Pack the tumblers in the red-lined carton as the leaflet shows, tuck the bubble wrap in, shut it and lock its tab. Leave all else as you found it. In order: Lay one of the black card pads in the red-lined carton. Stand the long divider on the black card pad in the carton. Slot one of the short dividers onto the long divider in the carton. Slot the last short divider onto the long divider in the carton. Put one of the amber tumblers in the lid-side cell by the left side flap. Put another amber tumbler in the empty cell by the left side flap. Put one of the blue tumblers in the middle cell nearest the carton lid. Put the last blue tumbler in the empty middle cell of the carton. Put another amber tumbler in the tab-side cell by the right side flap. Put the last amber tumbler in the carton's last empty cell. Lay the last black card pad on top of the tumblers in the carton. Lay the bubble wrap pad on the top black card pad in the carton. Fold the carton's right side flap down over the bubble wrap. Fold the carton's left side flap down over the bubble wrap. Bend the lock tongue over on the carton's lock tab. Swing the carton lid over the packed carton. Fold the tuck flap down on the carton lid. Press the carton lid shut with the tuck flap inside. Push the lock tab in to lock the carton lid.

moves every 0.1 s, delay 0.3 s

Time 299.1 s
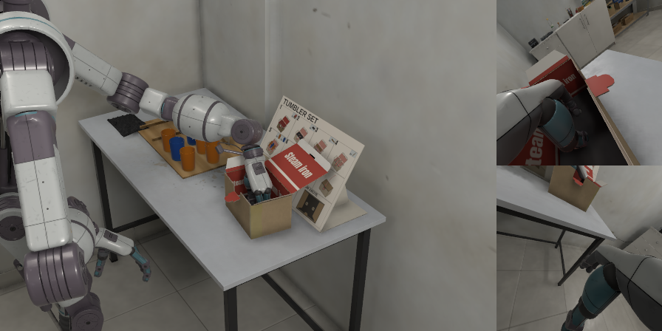C532 R411815611500600500600500498119t521486652i530630654m506630655e407724504 L512798668501600501457500590024t522472653i522410654m509446583e403729739

Lm500500499
Lm500500497
Lt500501500
Lt500502500i500498500m500500499
hold
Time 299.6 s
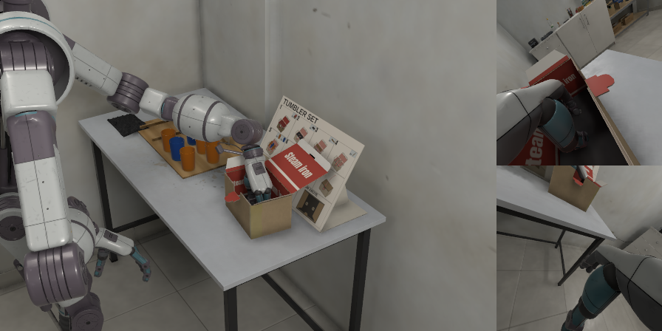C532 R411815611500600500600500498119t521486652i530630654m506630655e407724504 L512798668501600501457500590024t522472653i522410654m509446588e403729739

hold
L500498500
L500495500
L500491500t500502500m500500501
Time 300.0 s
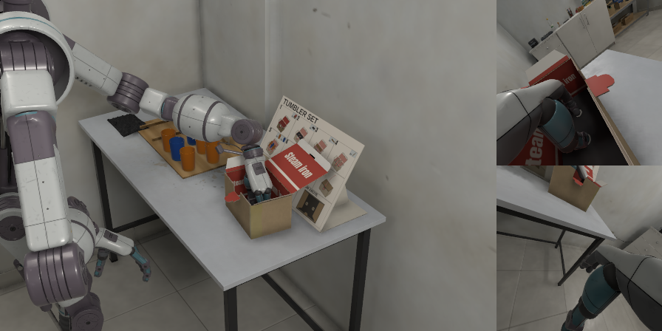C532 R411815611500600500600500498119t521486652i530630654m506630655e407724504 L512798668501600501457500590025t522473653i522409654m509446586e404729739

L500489500m500500504
L500488500m500500505
L500488500m500500505
L500492500
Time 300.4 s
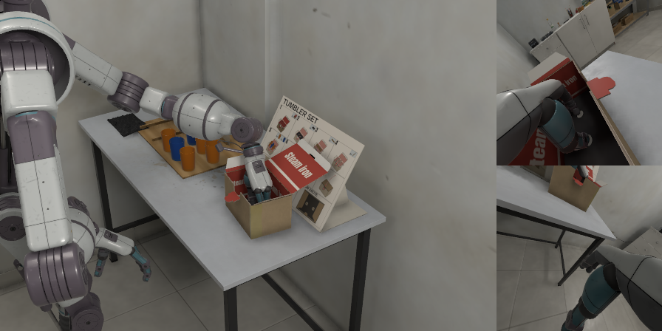C532 R412815611500600500600500498119t521486652i530630654m506630655e407724504 L512796668501600501457499590027t521475653i522408654m509446587e404728739

hold
hold
hold
hold
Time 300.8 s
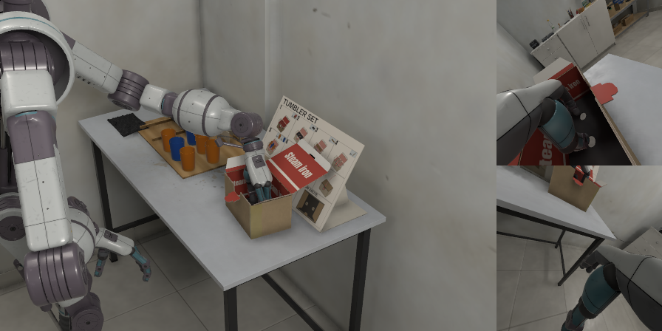C532 R412815611500600500600500498119t521486652i530630654m506630655e407724504 L512792668501600501457499590028t521476653i522408654m509446592e404727741

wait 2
L500492500
L500482500e504492507
L501469501
L500463501
L500458500
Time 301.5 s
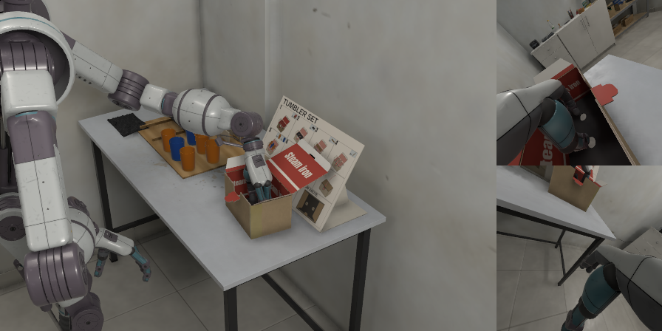C532 R412815611500600500600500498119t521486652i530630654m506630655e407724504 L512790667501600501457500590028t521476653i522408654m509446592e404727741

L500456500
L500456500
L500459500
L500468500
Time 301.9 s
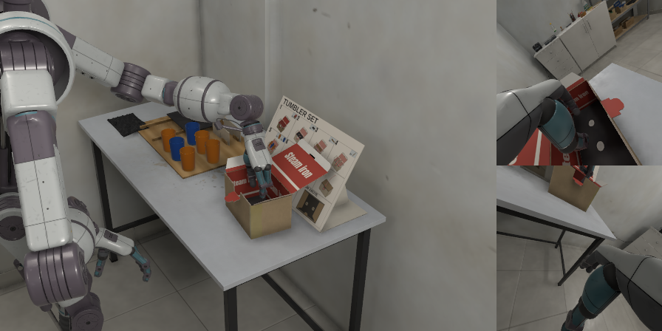C532 R412815611500600500600500498119t521486652i530630654m506630655e407724504 L512775668501600501457500590028t521476653i522408654m509446592e406722745

L500478500
L500489500
hold
hold
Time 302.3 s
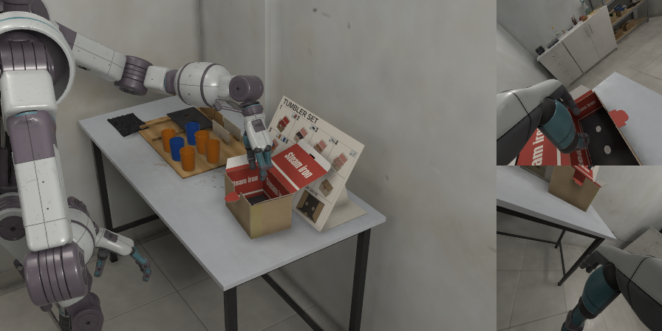C532 R412815611500600500600500498119t521486652i530630654m506630655e407724504 L512760668501600501457500590028t521476653i522408654m509446592e408717749

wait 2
Lt500502501i500498501m500500502
Lt500509502i501489502m499499514
Lt500522502i504480502m498482542
Lt500527500i507473500m499455555
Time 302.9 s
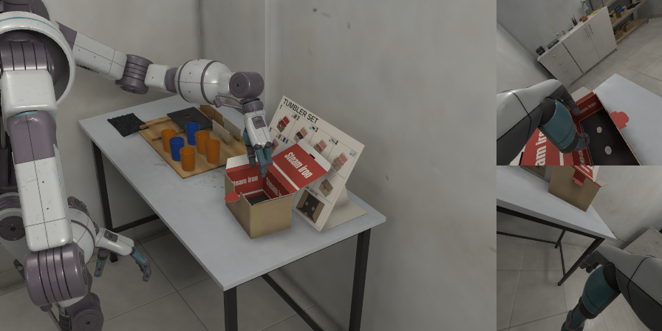C532 R412815611500600500600500498119t521486652i530630654m506630655e407724504 L512758668501600501457500590028t521476653i522408654m509446592e409716749

Lt500528497i508478498m501429542
Li508485497m502451518
Li505492498m502472502
Lm501488500
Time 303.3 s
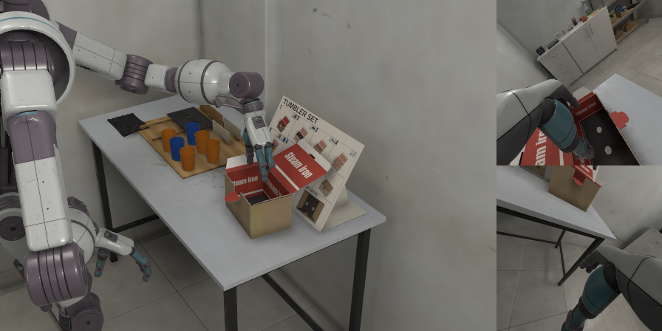C532 R412815611500600500600500498119t521486652i530630654m506630655e407724504 L512758668501600501457500590082t521501655i527381656m507416646e409716749

hold
hold
hold
L499491503t500492502i500503501m500503500
